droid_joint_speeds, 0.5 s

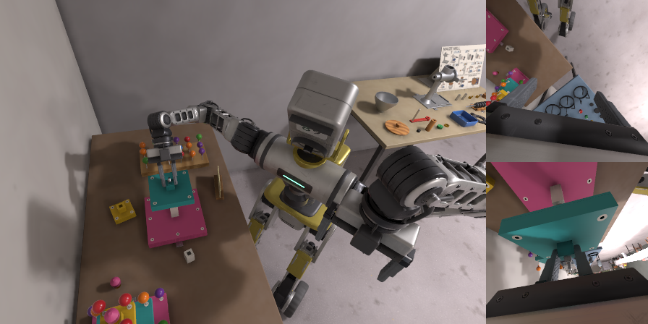R joints 126 121 -106 127 115 -82 -42, 291 -357 214, 40 56 -73, -81 59 1, 28. L joints 165 30 -130 79 147 -112 37, 345 209 506, 0 0 -100, 0 100 0, 110. Torso joints 365. Base. Camera 676 163 962, -60 -37 -71, -60 80 9

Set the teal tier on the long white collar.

[-0.10, 0.15, -0.42, -0.01, -0.24, 0.31, -0.31, 1.00, 0.00, 0.00, 0.00, 0.00, 0.00, 0.00, 0.00, 0.00, 0.001, 0.000, 0.000, 0.000]
